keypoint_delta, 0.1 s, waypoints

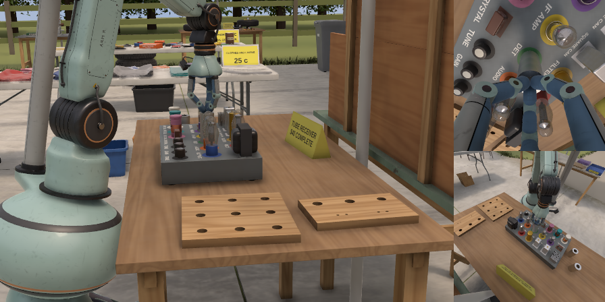R -64 294 1581, -1 100 -1, 96 1 28, 3, tips 0 -8 145, 8 6 146, -9 6 147. Base. Camera 459, 0 26 97, 100 2 0

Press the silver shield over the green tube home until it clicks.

R500518501498501497506500500t500497502i501500500m499500500 B500500500
